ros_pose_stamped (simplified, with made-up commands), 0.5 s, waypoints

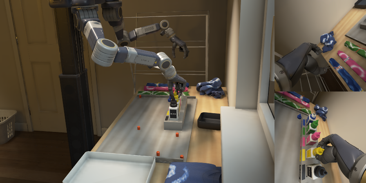R 492 -131 150, -1 0 -100, 51 86 0, 22, tips 15 28 124, 24 64 126, 6 64 125, -10 42 57, -22 41 51. L 463 459 228, 0 0 -100, -97 26 0, 60, tips 15 -9 124, 24 -84 125, 7 -84 125, -10 -40 66, -22 -39 60. Base. Camera 652 -1602 674, -22 92 -32, 97 22 -5
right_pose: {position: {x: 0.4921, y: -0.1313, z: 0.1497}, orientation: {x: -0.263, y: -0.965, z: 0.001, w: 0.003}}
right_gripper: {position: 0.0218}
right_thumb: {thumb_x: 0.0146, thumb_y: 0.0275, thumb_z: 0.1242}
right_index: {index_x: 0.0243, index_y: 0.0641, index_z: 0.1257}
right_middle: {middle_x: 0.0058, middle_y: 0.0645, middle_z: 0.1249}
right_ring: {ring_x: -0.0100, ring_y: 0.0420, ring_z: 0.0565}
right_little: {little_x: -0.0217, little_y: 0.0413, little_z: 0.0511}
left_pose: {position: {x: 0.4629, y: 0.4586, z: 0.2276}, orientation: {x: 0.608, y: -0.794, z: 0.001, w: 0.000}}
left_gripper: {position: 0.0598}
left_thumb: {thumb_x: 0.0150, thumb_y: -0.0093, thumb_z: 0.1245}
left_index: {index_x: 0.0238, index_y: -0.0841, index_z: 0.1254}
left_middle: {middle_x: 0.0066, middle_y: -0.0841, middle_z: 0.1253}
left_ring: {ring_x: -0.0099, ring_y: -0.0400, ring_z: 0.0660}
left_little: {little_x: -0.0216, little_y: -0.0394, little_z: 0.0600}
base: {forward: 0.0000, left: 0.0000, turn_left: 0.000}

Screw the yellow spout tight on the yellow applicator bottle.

right_pose: {position: {x: 0.4922, y: -0.1300, z: 0.1494}, orientation: {x: -0.605, y: -0.796, z: 0.001, w: 0.005}}
right_gripper: {position: 0.0078}
right_thumb: {thumb_x: 0.0178, thumb_y: 0.0560, thumb_z: 0.1137}
right_index: {index_x: 0.0218, index_y: 0.0476, index_z: 0.1199}
right_middle: {middle_x: 0.0054, middle_y: 0.0513, middle_z: 0.1194}
right_ring: {ring_x: -0.0105, ring_y: 0.0415, ring_z: 0.0568}
right_little: {little_x: -0.0209, little_y: 0.0404, little_z: 0.0519}
left_pose: {position: {x: 0.4634, y: 0.4591, z: 0.2273}, orientation: {x: 0.611, y: -0.792, z: 0.001, w: -0.002}}
left_gripper: {position: 0.0600}
left_thumb: {thumb_x: 0.0151, thumb_y: -0.0091, thumb_z: 0.1244}
left_index: {index_x: 0.0238, index_y: -0.0843, index_z: 0.1254}
left_middle: {middle_x: 0.0058, middle_y: -0.0841, middle_z: 0.1253}
left_ring: {ring_x: -0.0098, ring_y: -0.0401, ring_z: 0.0659}
left_little: {little_x: -0.0206, little_y: -0.0395, little_z: 0.0601}
base: {forward: 0.0001, left: 0.0001, turn_left: 0.000}
